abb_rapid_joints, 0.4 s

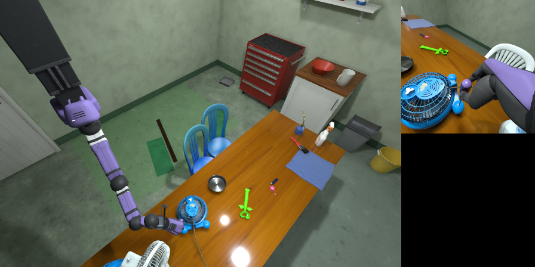R joints 10 42 50 -64 -49 43, 629 106 993, -18 39 -90, 93 36 -3, 1, tips 15 31 121, 16 63 122, 7 32 70, -8 28 64, -17 31 56. Torso joints 409. Base. Camera 967 -40 2238, -48 44 -76, 68 73 0
MoveAbsJ [10.0,42.0,50.3,-64.2,-48.8,42.9], vmax, fine, tool0;
g_MoveTo 1.4;
Set_thumb [15.5,31.4,121.0];
Set_index [15.7,63.0,122.3];
Set_middle [6.6,32.5,69.9];
Set_ring [-8.0,28.5,64.5];
Set_little [-16.9,31.1,56.2];
Set_torso [409.0];
Set_base [0.0,0.0,0.0];

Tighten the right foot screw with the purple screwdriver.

MoveAbsJ [9.9,41.6,50.7,-64.3,-48.8,43.0], vmax, fine, tool0;
g_MoveTo 0.0;
Set_thumb [21.2,68.4,100.9];
Set_index [23.7,22.6,103.2];
Set_middle [6.6,31.7,70.3];
Set_ring [-8.2,28.6,63.4];
Set_little [-16.4,31.1,57.0];
